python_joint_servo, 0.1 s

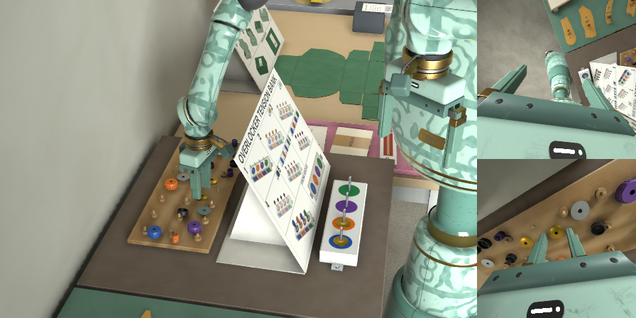R joints 49 64 -102 74 94 -44 -86, 315 -490 37, -1 0 -100, 92 40 -1, 38. L joints 115 35 -103 111 -103 102 -139, 389 133 466, 0 0 -100, 0 -100 0, 110. Torso joints 546. Base. Camera 1264 729 1080, -56 -64 -53, -75 66 -1
right.servo_j([0.855, 1.120, -1.776, 1.299, 1.645, -0.774, -1.504])
right.gripper.move(0.038)
left.servo_j([2.004, 0.619, -1.791, 1.938, -1.803, 1.786, -2.430])
left.gripper.move(0.110)
torso.move(0.546)
base.move(0.000, 0.000, 0.000)

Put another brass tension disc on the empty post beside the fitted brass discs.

right.servo_j([0.860, 1.089, -1.815, 1.257, 1.662, -0.737, -1.527])
